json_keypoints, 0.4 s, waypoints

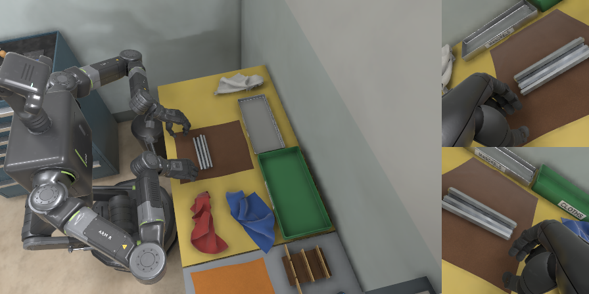R 408 -99 46, 0 15 -99, 100 -3 0, 24, tips 15 27 124, 21 67 125, 4 67 125, -13 67 122, -28 69 109. L 416 87 38, -1 -15 -99, -100 0 1, 26, tips 15 -25 124, 21 -66 125, 4 -67 125, -12 -67 122, -27 -69 109. Base. Camera 488 -621 1037, 7 51 -86, 97 -23 -6
{"right": {"points": [407.7, -117.2, 164.7, 385.9, -98.4, 46.1, 430.3, -99.9, 46.0], "thumb": [15.2, 27.2, 123.9], "index": [21.0, 66.7, 125.5], "middle": [4.3, 66.7, 125.1], "ring": [-12.6, 67.4, 121.7], "little": [-27.9, 69.5, 108.9]}, "left": {"points": [417.1, 105.1, 156.5, 393.2, 86.8, 38.1, 439.2, 86.8, 37.7], "thumb": [15.1, -25.3, 124.2], "index": [20.5, -65.8, 125.3], "middle": [3.8, -66.9, 125.2], "ring": [-12.0, -67.3, 122.0], "little": [-27.4, -69.3, 109.1]}, "base": [0.0, 0.0, 0.000]}

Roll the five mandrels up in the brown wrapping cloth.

{"right": {"points": [406.9, -113.8, 143.7, 384.9, -94.9, 25.1, 429.8, -96.3, 25.1], "thumb": [15.2, 26.5, 125.1], "index": [21.0, 66.4, 125.6], "middle": [3.3, 66.9, 125.3], "ring": [-12.7, 67.3, 121.7], "little": [-27.5, 69.3, 109.0]}, "left": {"points": [414.6, 104.5, 144.3, 391.0, 86.3, 25.9, 436.2, 86.3, 25.5], "thumb": [14.8, -26.4, 124.3], "index": [21.5, -66.5, 125.5], "middle": [4.8, -67.0, 125.3], "ring": [-12.1, -67.2, 122.0], "little": [-27.3, -69.2, 109.0]}, "base": [-0.1, 0.0, 0.000]}
